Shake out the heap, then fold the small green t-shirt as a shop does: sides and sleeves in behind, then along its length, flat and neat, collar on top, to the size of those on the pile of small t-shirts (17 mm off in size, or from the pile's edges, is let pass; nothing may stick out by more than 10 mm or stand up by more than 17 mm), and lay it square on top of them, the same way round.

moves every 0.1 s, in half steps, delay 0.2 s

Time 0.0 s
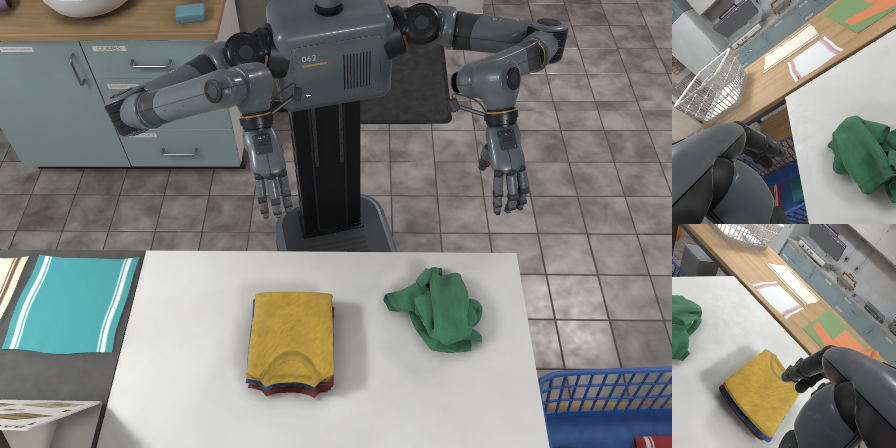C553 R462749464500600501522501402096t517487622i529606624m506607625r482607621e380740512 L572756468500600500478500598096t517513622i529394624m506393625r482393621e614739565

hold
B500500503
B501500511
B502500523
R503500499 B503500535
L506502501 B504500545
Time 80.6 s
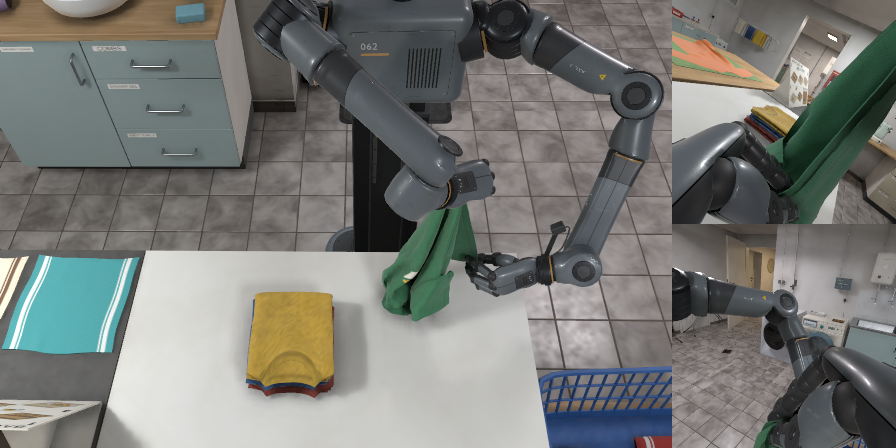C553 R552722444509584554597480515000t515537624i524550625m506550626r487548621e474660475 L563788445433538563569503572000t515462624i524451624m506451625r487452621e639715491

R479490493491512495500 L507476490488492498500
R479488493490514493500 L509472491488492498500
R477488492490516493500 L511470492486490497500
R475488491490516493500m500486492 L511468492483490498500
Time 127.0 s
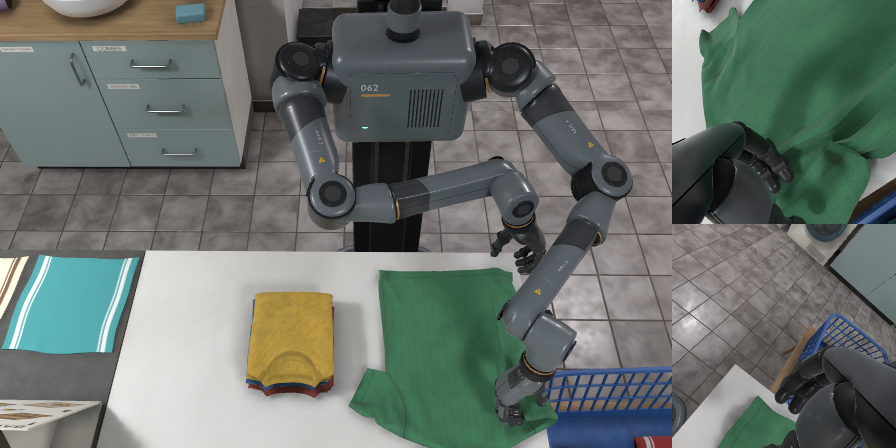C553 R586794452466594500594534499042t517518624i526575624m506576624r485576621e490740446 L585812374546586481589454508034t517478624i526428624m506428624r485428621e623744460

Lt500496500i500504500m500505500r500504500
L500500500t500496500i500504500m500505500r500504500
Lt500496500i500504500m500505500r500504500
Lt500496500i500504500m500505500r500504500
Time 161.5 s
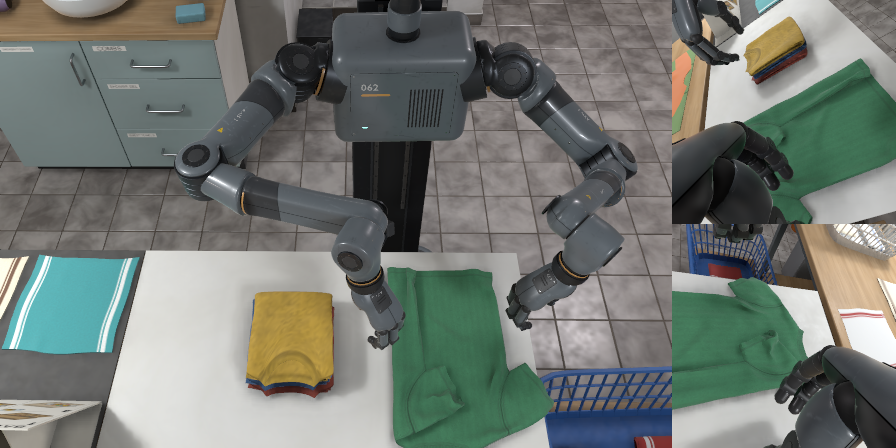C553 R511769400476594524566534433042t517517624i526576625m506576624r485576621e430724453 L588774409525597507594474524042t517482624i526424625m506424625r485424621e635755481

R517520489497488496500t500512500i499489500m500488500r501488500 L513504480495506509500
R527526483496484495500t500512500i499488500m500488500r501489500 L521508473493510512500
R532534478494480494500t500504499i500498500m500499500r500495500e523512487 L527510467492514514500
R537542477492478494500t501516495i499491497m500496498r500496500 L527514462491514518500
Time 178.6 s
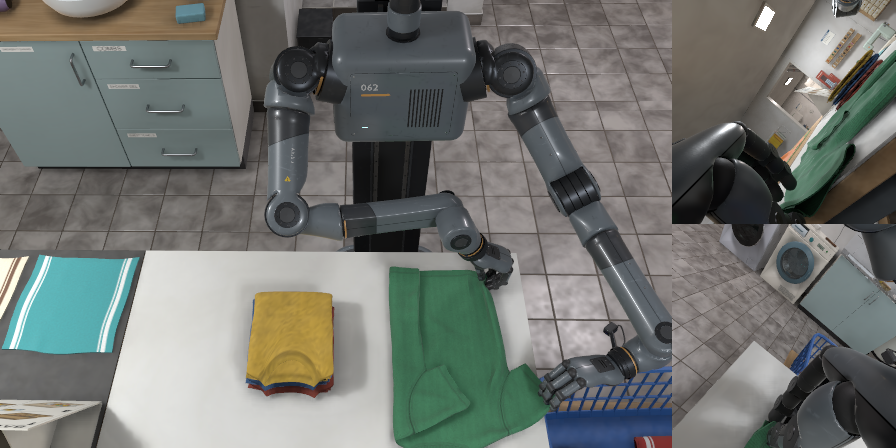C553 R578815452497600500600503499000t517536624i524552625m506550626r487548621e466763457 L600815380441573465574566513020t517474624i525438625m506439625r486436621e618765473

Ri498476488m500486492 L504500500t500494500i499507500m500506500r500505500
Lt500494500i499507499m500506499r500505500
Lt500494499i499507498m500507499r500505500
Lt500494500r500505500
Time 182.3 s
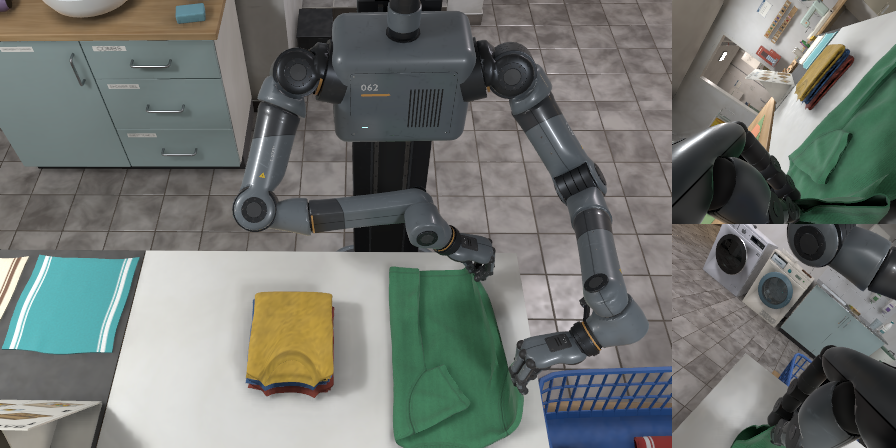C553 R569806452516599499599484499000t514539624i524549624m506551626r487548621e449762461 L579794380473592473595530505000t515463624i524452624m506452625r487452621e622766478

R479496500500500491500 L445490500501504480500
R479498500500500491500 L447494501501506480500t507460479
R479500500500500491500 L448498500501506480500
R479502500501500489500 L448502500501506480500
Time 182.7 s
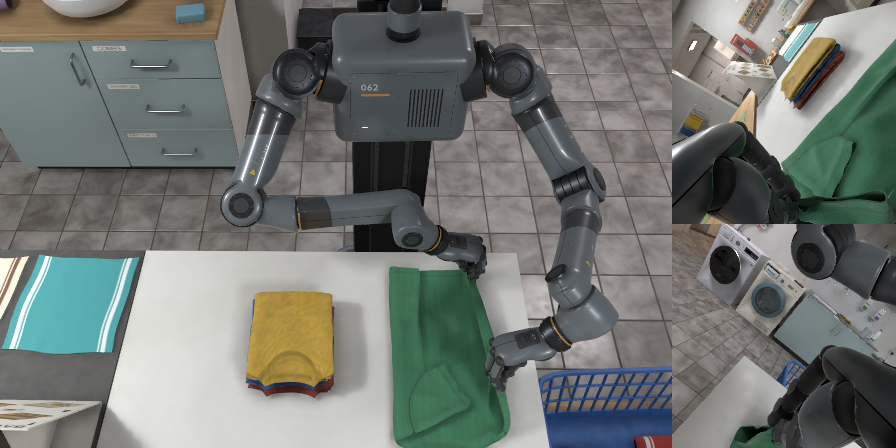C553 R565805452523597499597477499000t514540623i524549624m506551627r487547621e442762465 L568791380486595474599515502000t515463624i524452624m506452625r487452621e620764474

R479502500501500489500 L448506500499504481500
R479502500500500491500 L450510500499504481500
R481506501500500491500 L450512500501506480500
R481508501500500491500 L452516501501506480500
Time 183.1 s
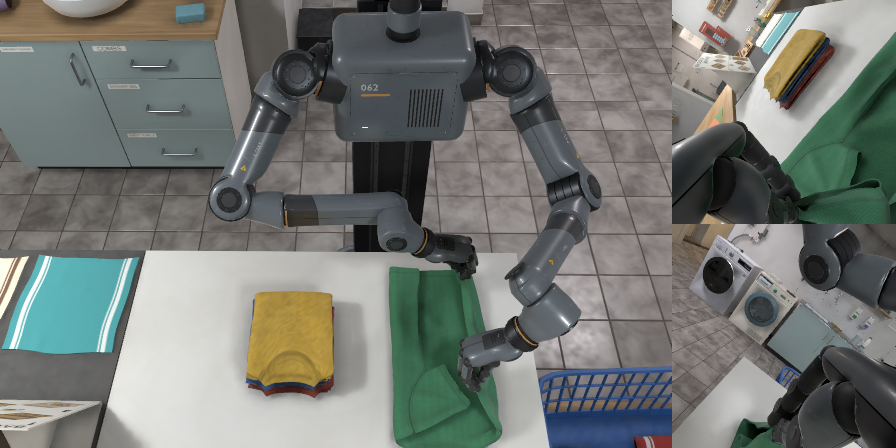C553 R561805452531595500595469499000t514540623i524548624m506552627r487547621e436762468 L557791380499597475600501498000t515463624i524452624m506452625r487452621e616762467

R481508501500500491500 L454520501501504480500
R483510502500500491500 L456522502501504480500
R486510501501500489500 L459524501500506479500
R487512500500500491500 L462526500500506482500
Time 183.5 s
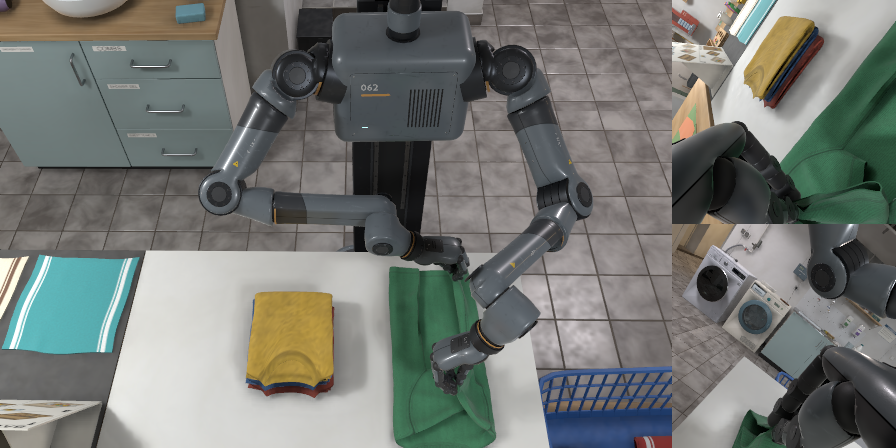C553 R557806452537593499593463499000t514540623i524548624m506552627r487547621e431760471 L546795380512596476599486494000t515463624i524452624m506452625r487452621e609760462

R487512500500500491500 L466528500500504484500
R488512501500500491500 L473528499500504484500
R491510500499500493500 L478526499500504487500
R493510501500500496500 L481524501500504487500
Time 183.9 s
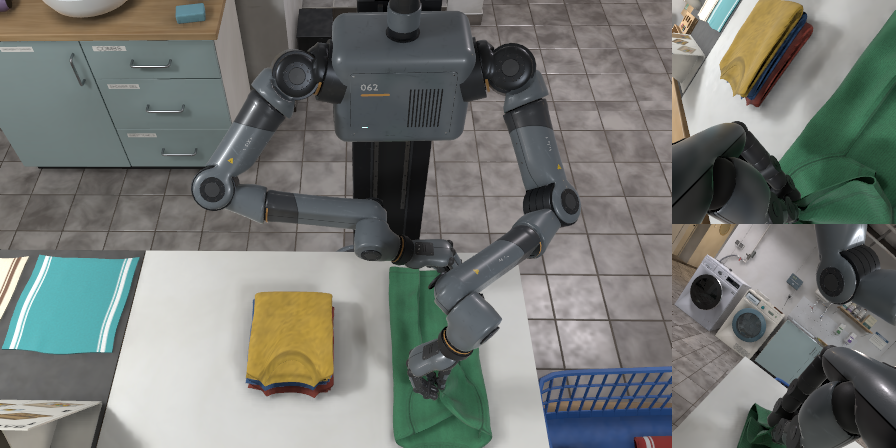C553 R554808452544590500590456499000t514541623i524548624m506552627r487547621e427759473 L538801380525594475595472490000t515463624i524452624m506452625r487452621e601758457

R495510502500500496500 L484522500499502488500
R495510502500500496500 L486520501500502491500
R496508500500500496500 L488518501499502493500
R497506501 L493516501499502493500
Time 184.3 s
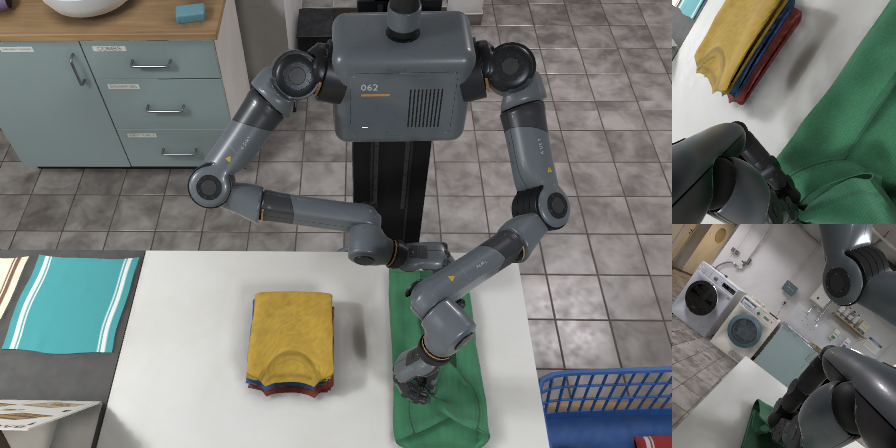C553 R552811452548588499588452499000t514541623i524548624m506552627r487547621e425757474 L534806380534591475592462487000t515463624i524452624m506452625r487452621e595757454

R499504502501500498500 L497510501
R500502500
hold
hold
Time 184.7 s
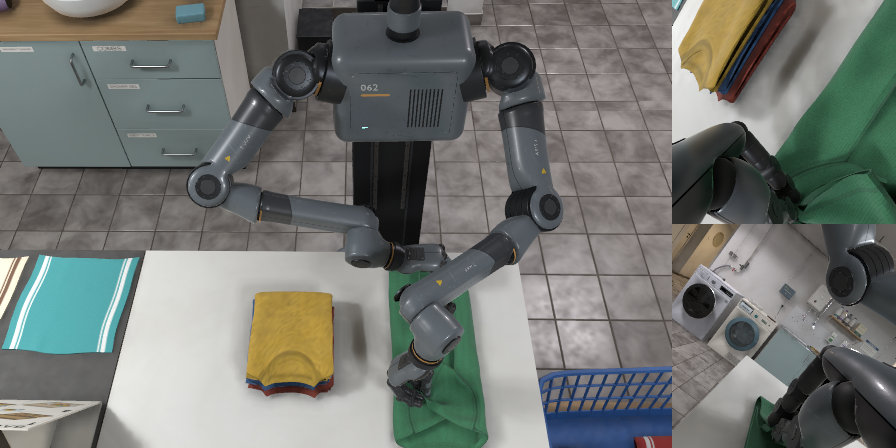C553 R552812452550587499587450499000t514541623i524548624m506552627r487547621e425756473 L533809380538589475590458486000t515463624i524452624m506452625r487452621e592757454

R497500501 L496500500
R493500501 L491500500
R490500502 L489500499
R490500502 L489500499
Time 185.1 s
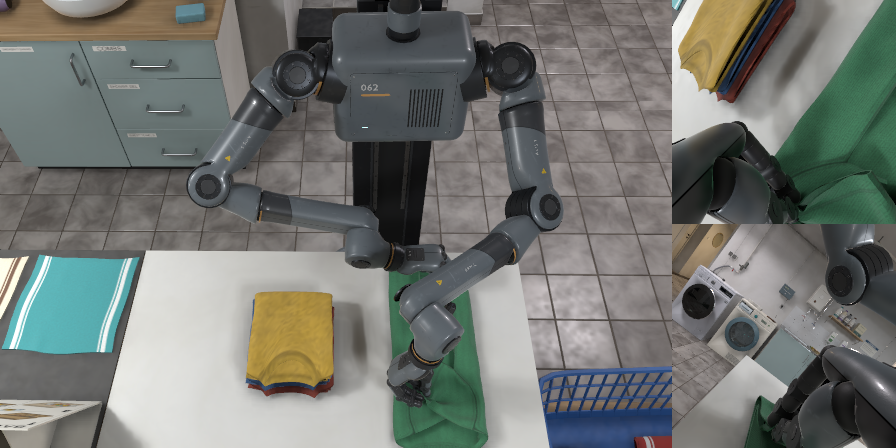C553 R552812452550587499587450499000t514541623i524548624m506552627r487547621e425756473 L532810381538589475590458486000t515463624i524452624m506452625r487452621e592757454

R490500502 L487502500
R490500502 L487502500
R490500502 L488500501
R493500501 L491500500
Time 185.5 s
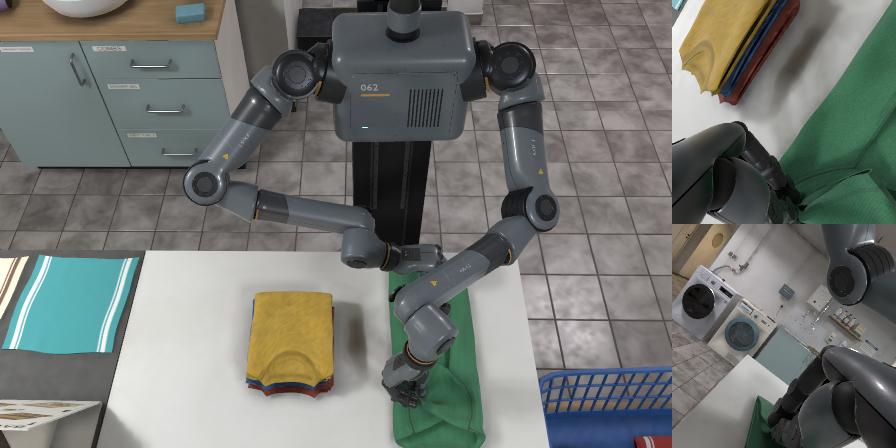C553 R549812452550587499587450499000t514541623i524548624m506552627r487547621e423754473 L530810380538589475590458486000t515463624i524452624m506452625r487452621e590757453

hold
hold
hold
R499500502
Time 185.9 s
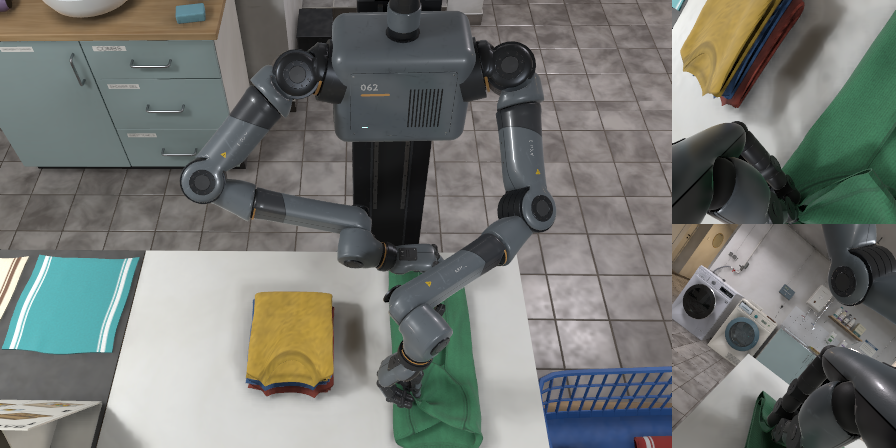C553 R548812452550587499587450499000t514541623i524548624m506552627r487547621e422752473 L528810380538589475590458486000t515463624i524452624m506452625r487452621e588756453

hold
Rt507531484i499484492m500488493r500503501 L499498502t506466483i499517491m500508494r500497500
R500498500t505510495i500501499m500502497r499508500 L499496502t504487494i500497500m500492499r499492500
R500496500t503487500i502519501m500517498r498518501 L500496500t502510499i502482501m500481499r498482501
R500494500t503479501i502523501m500519499r498520500 L501496498t502518501i502474502m500479500r498480500
R498494499t504475501i502523499m500517499 L500494500t502523501i502477499m500482499
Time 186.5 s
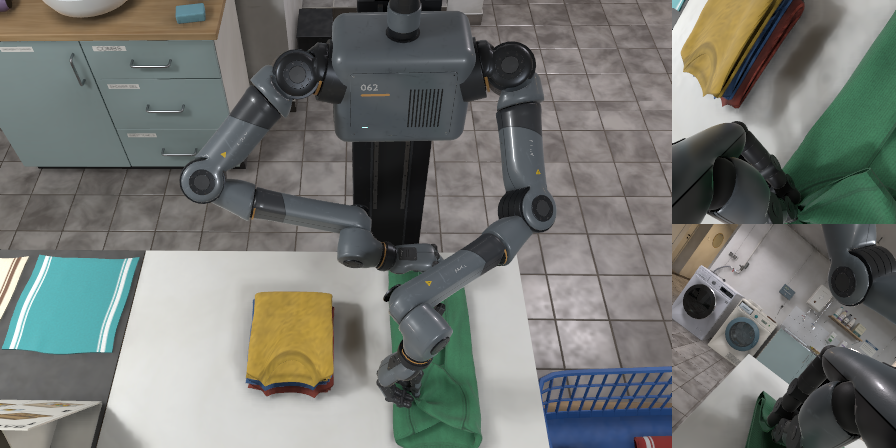C553 R548812452550587499587450499000t514541623i524549624m506553627r487550621e422752473 L528810380538589475590458486000t515461623i524452624m506449625r487450621e588756453

Rt501485501i501512499m500509500r499509499 L497494501t500514501i501487499m500490500r499490499
R497496501t500496500i500504499r499506500 L496496500t500505500i500497499m500496500
R495494502i500499500 L496496500
R496494500r500502500 L496494500t500499500
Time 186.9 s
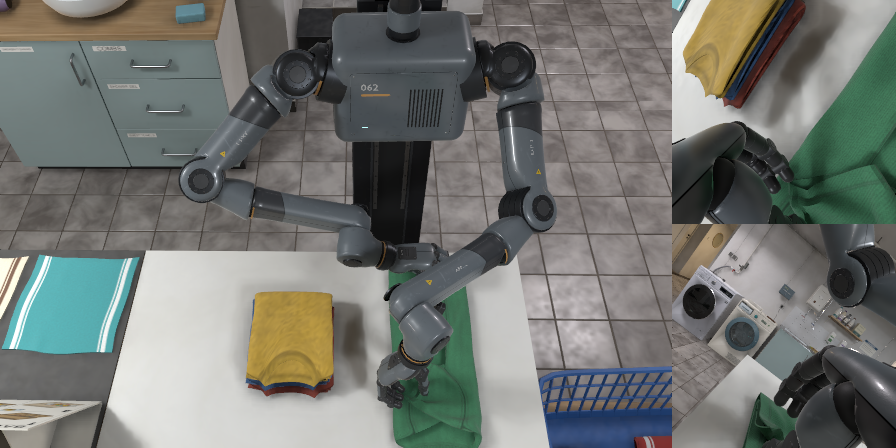C553 R548811452550587499587450499037t517519623i526574624m506572624r485570621e422751473 L528809380538589475590458486037t517480623i526426624m506427624r485430621e588756453

R496496500 L495494502
R496496500 L495496502
R496498500 L496498500
R497500501
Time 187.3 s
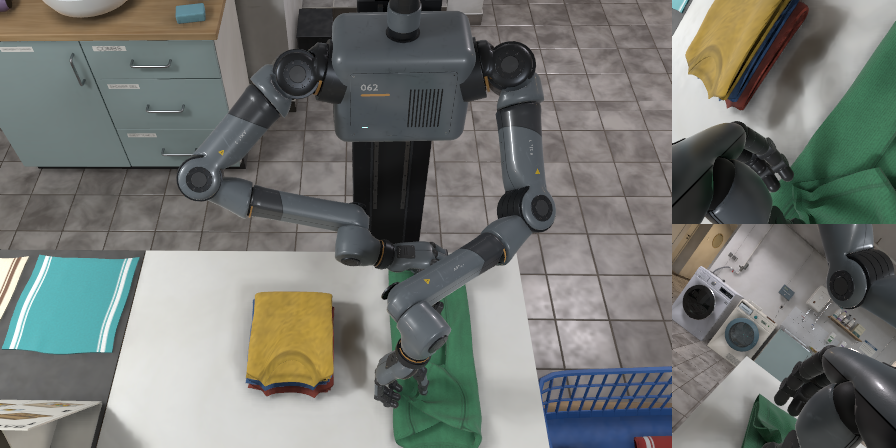C553 R547810452550587499587450499037t517520623i526573624m506573625r485573621e421750473 L527808380538589475590458486038t517480624i526426624m506426625r485427621e587756452

hold
hold
R497488501 L497486501
R493476501 L495468502
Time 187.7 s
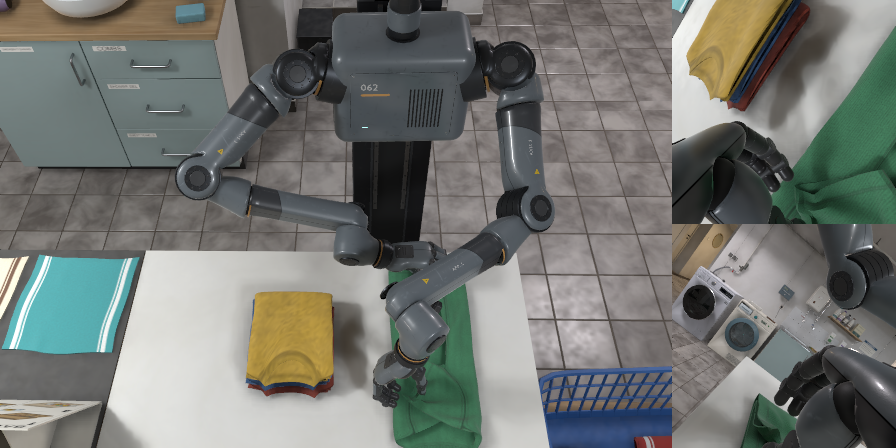C553 R546810452550587499587450499037t517520623i526573624m506573625r485573621e420749473 L526807380538589475590458486038t517480624i526426624m506426625r485427621e587755452

R490466502 L493454501
R488460501 L493450501
R487458500499500502500 L496452500502496501500
R482462500500502504500 L498458499504490502500
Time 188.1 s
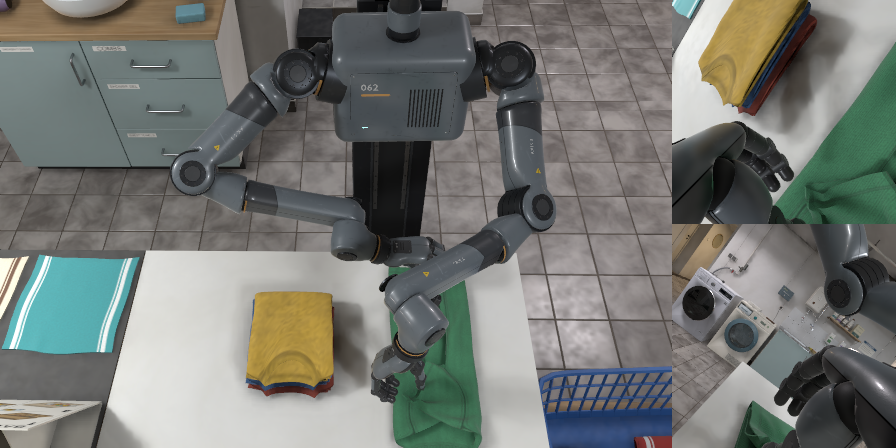C553 R544804452550587499587450499037t517520623i526573624m506573625r485573621e418747473 L525800380537589474590458486038t517480624i526426624m506426625r485427621e587754451

R480466499503506511500 L504462500503480504500
R479472498504508518500 L506464501503474504500
R476474494505510521500 L512466502504472505500
R473476490504510522500 L514468503504472505500
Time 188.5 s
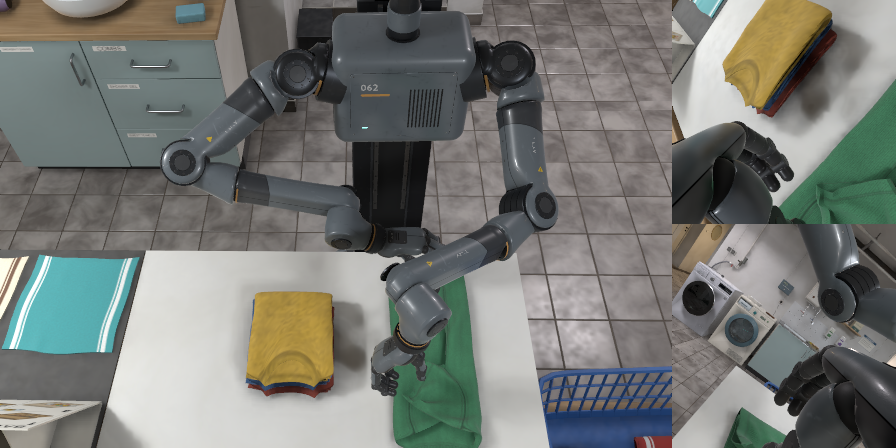C553 R540796452545590499589455496037t517520623i526573624m506573625r485573621e414742476 L525791380538590480592460495038t517480624i526426624m506426625r485427621e587751450

R473478488504510522500 L520470504504472505500
R475478487503510520500 L525472504504472505500
R480482487502508517500 L525478504503476504500
R488488489501504514500e501496494 L522484505503482504500
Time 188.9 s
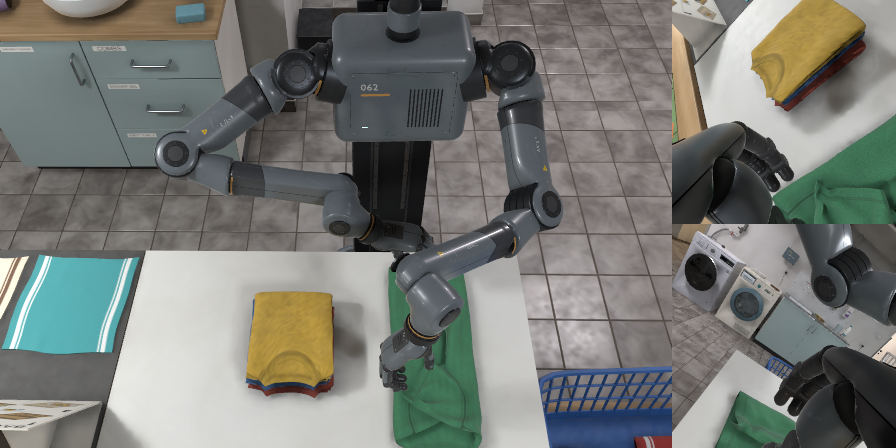C553 R534791450529596499595471487037t517520623i526573624m506573625r485573621e412739477 L529784382538592491592464514038t517480624i526426624m506426625r485427621e590751450

R491490491501502512500e511566526 L520486506504484502500
R480490487504506514500e517602550 L524486506504482502500
R466486479504510518500e511558531 L534484509503478504500
R465486477503510520500e504504497 L544482512503474504500
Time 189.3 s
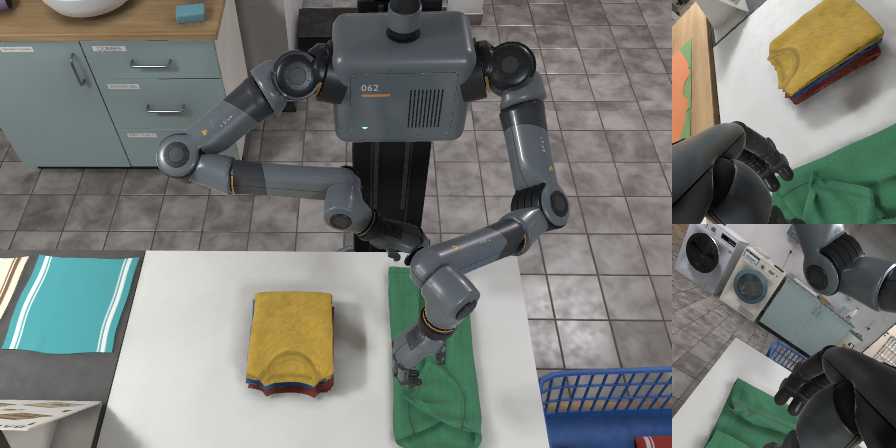C553 R530789447519598500597481483037t517520623i526573624m506573625r485573621e413742479 L534780383536593499590465526038t517480624i526426624m506426625r485427621e593752451

R468488471502510522500 L553482510504472505500
R467490469504510522500 L558486510506472506500
R465490468504510522500 L561488512504472505500
R463492467505508521500 L565490514504472505500
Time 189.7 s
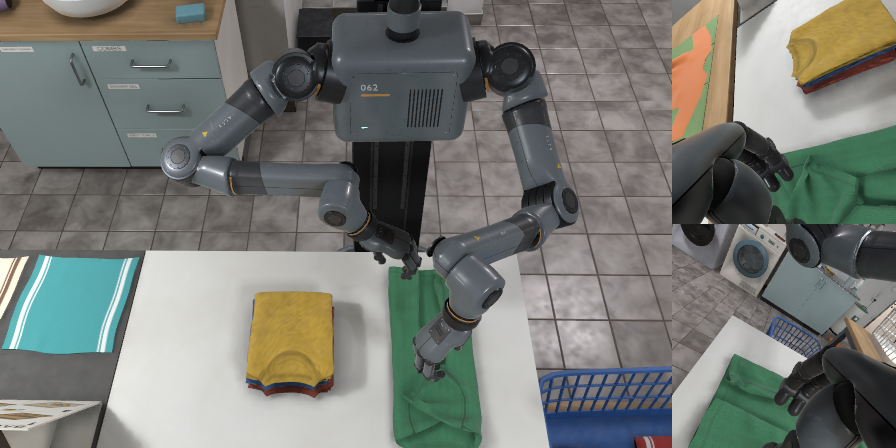C553 R522786442504600501597496475037t517520623i526573624m506573625r485573621e414748481 L544777385532594508584468543038t517480624i526426624m506426625r485427621e599754454

R465494468503508520500 L562492515504474505500
R469496470502508517500 L560494514504478502500
R473498474503506515500 L555496511504482502500
R476498476502506513500 L547498509504484502500
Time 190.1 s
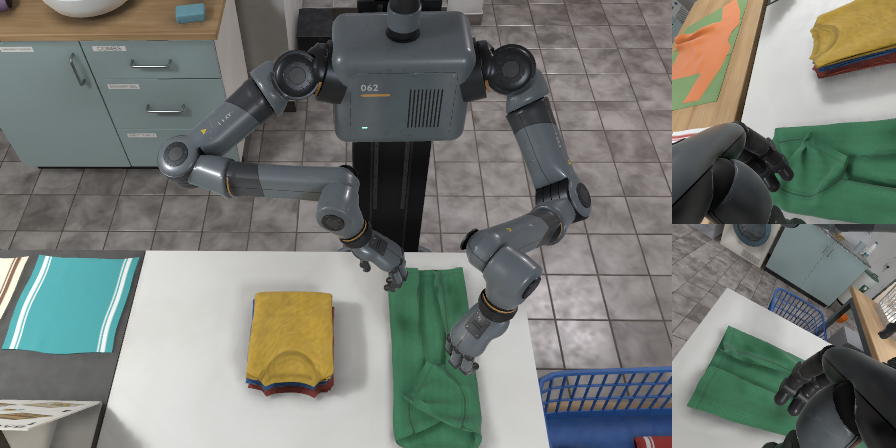C553 R514784435490599505594511469037t517520623i526573624m506573625r485573621e414742476 L557775389526595517575469558038t517480624i526426624m506426625r485427621e608758459

R481498481502504510500 L538500509502486501500
R486500488501504507500 L526500507502492501500
R493500496
R498500499 L502500501
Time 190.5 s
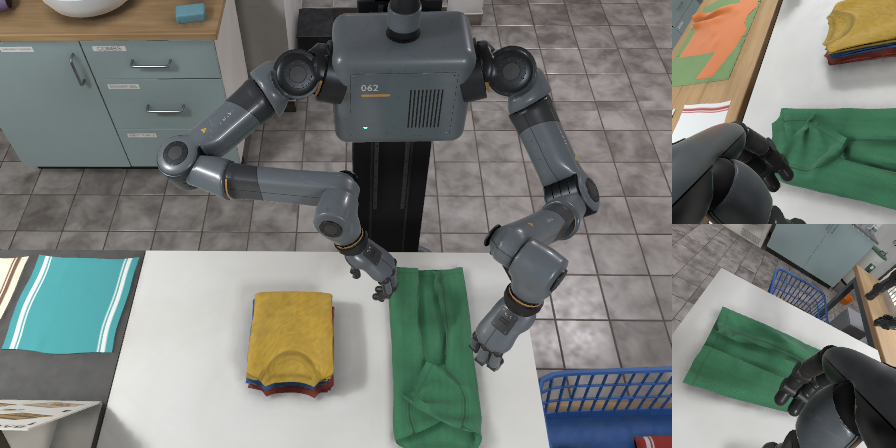C553 R509784430482598507592520466037t517520623i526573624m506573625r485573621e415740474 L567775391522595521569469566038t517480624i526426624m506426625r485427621e613759464

hold
hold
hold
R512500502501496498500t500502500m500497500r500498500 L495498497499504502500t500498500i500501500m500502500r500502500
R526500507499494497500t500507500i499494500m500492500r501492500 L490500493496508503500t500492500i499507500m500508500r501507500
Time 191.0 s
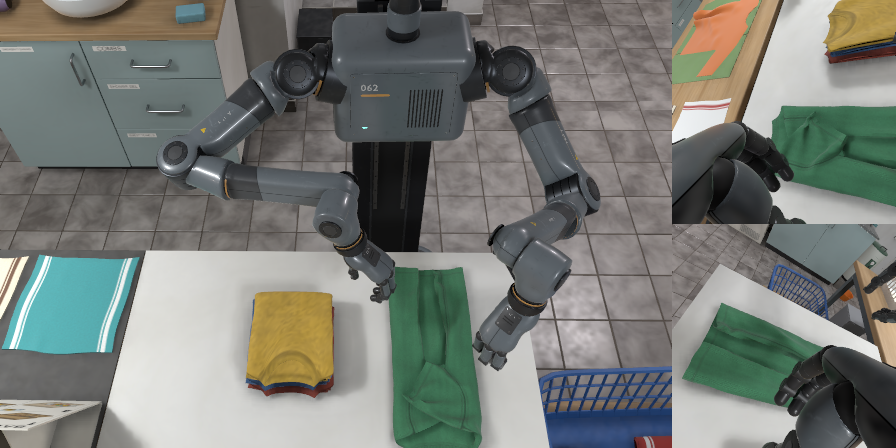C553 R508784430481598507591521465037t517520623i526573624m506573625r485573621e415740473 L568775391522595522568469566038t517480624i526426624m506426625r485427621e614760464

R536500508498492495500t500512500i499490500m500488500r501488500 L486502488496512503500t500488500i499511500m500512500r501511500
R544502510499488493500t500511500i499489500m500489499r501488500 L482504486496516503500t500489500i499511500m500512500r501511500
R552506512499486493500t500508500i499491500m500494499r500495500 L479508484495520504500t500497499i500502499m500501499r500505500
R560508516498486492500t500503500i500496500m500497500r500497500 L477512483494522506500t501485495i499508497m500504498r500504500
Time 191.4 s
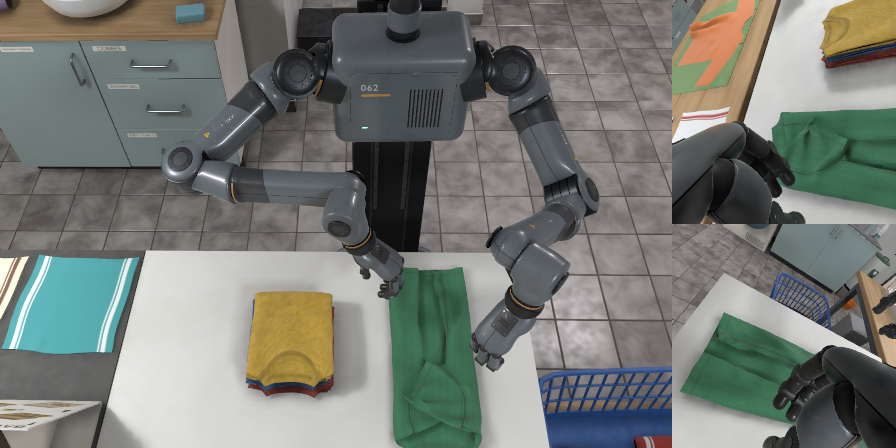C553 R514784431483598506594518470021t517528623i525566624m506564625r486565621e417741471 L565775389522596518573471562021t517472624i525434625m506435625r486435621e613759463

R563510518497484489500t500499500i500501500m500500501 L473516483492524507500t500497500i500503500m500502500
R562512519497484489500t501508497i500496498m500497499 L470520484492526507500t501493498i500504499m500503499
R561514521498484490500t500501500i500499500m500499500 L471526487492526507500t502485494i499509497m500506498
R559514520499482488500t501507498i500497499m500497499 L471528487492526507500t500503502i500500501m500501501
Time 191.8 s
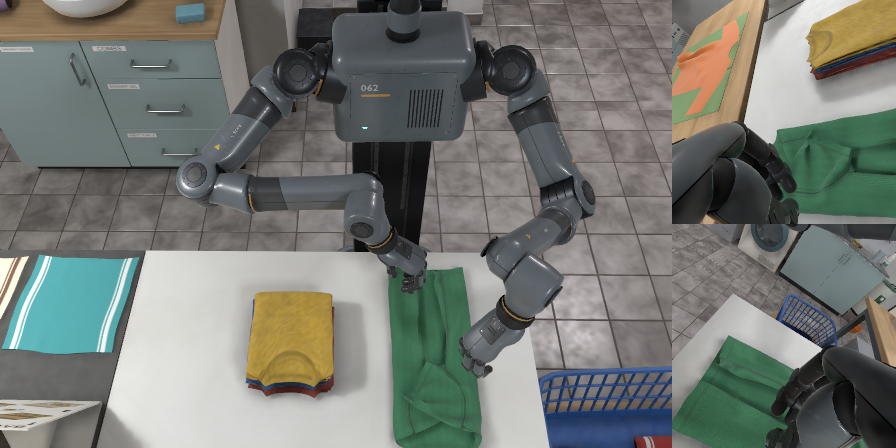C553 R528786434489599503598511481012t517533623i525561624m506560625r486560621e424747466 L560778385521597510584477549006t517462622i525441623m506440624r486440621e611759462

R558516519498482487500t501515495i499493498m500496498 L470532488494526506500t500495499i500502500m500502500
R555520520497484489500t503526489i499486495m500492497 L470534488494526506500t499510504i500495502m500498502
R554522522498488492500t502519492i499489496m500494498 L471536491492526507500t499506502i500498501
R556526523500492496500t500491504i500504502m500503502 L470536493492524507500
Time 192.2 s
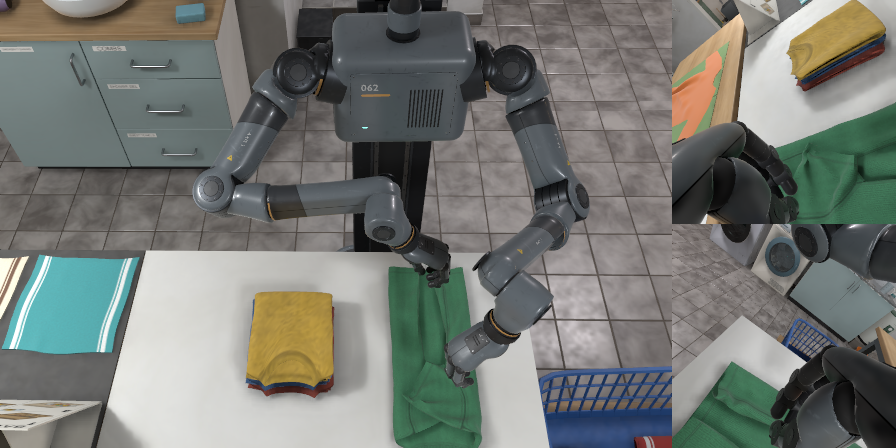C553 R541790439497600501600503494000t518544620i524556623m506556623r486560621e432752463 L553785382517599501593483532000t518459621i524443623m506442624r486441621e608760461

R559532525499496497500t500487504m500505502 L471538496492524507500
R557538526t499487504i500504502 L471540496493524505500
R541544522 L471546496495518504500
R524546519t500498501i500501500 L470550497
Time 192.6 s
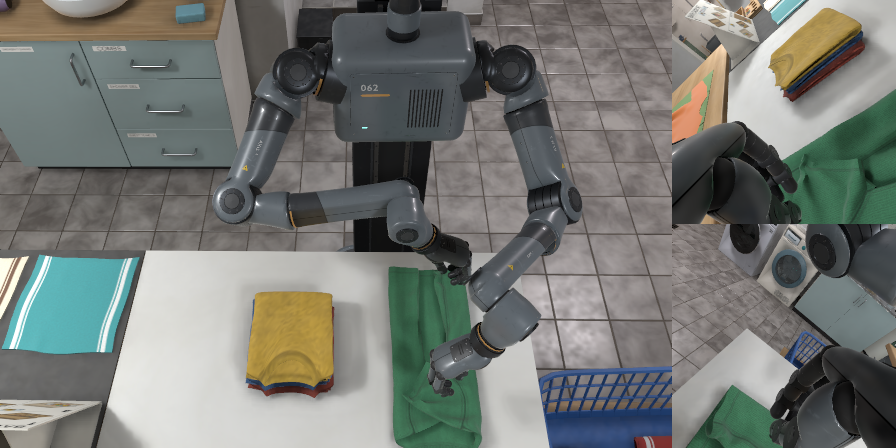C553 R553796444499600500600501499003t517539623i525559624m506558624r486560621e441757461 L546793380512599493598490514008t517465624i525441625m506441625r486441621e604761460

R507546513i500499499 L471552498499502502500
R495542509 L476550498
R491536504 L480542499
R490528502 L487532500
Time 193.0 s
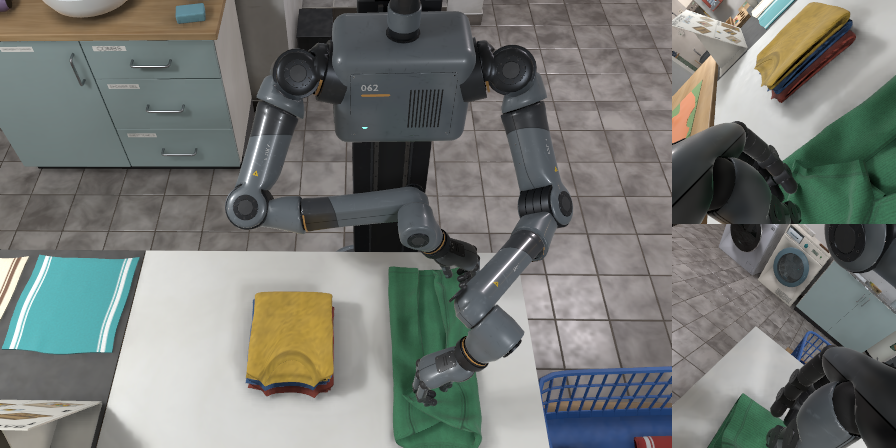C553 R558806447500600500600500499008t517534624i525559624m506559624r486560621e446763463 L540804379509599491599491509008t517465624i525441625m506441625r486441621e600763460

R495516502 L493518501
L497506501
hold
hold
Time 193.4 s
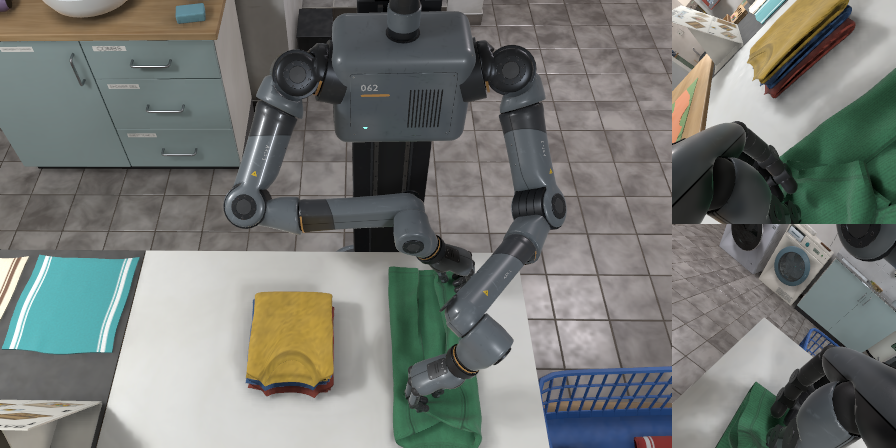C553 R556811448500600500600500499008t517535624i525559624m506559624r486560621e445765465 L537810379509599491599491509008t517465624i525441625m506441625r486441621e597764461

R493500501 L496500500
R486502501 L488500501
R478502502 L481502501
R476502503 L477502501
R470502502 L470502500
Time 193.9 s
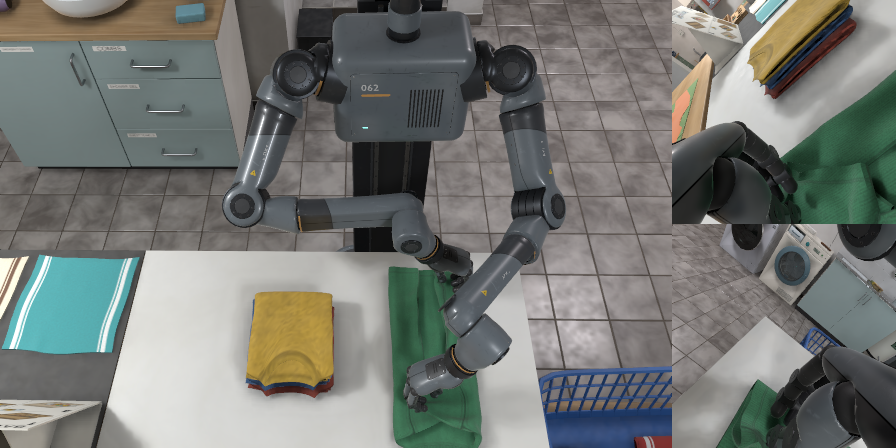C553 R555812448500600500600500499008t517535624i525559624m506559624r486560621e443764466 L536810379509599491599492509008t517465624i525441625m506441625r486441621e597764461

R465500502 L469500499
R463500501 L467500498
R466500500 L469500499
R473498499 L475500500
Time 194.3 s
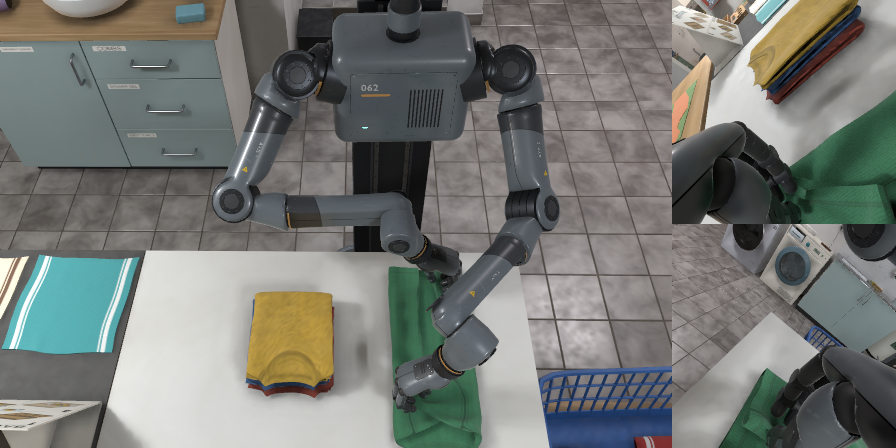C553 R548812448500600500600500499008t517535624i525559624m506559624r486560621e437763468 L530810379509599491599491509008t517465624i525441625m506441625r486441621e593764459

R479496500 L481496501
R481488501 L486488501
R484478500 L490480502
R488470501 L492472502
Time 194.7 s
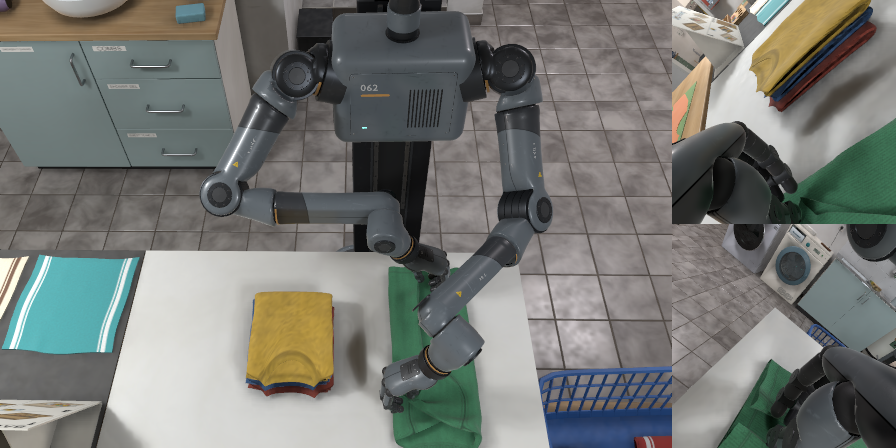C553 R542812448500600499600500499008t517535624i525559624m506559624r486560621e432761470 L524810379509599491599491509008t517465624i525441625m506441625r486441621e589763458

R491468500 L494470503
R493472501 L497474505
R496480500 L500480504
R500488500 L499488502
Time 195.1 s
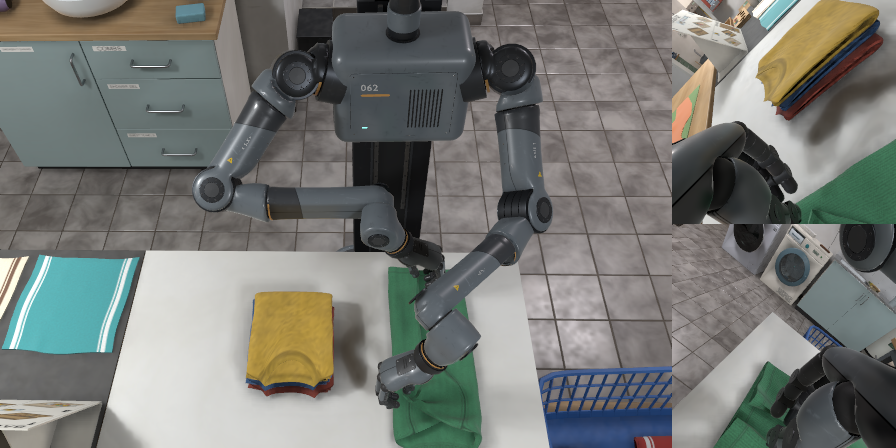C553 R539806448500600499600500499008t517535624i525559624m506559624r486560621e429758470 L522805380509599490599492509008t517465624i525441625m506441625r486441621e589762457

hold
hold
L500500500
R500500500
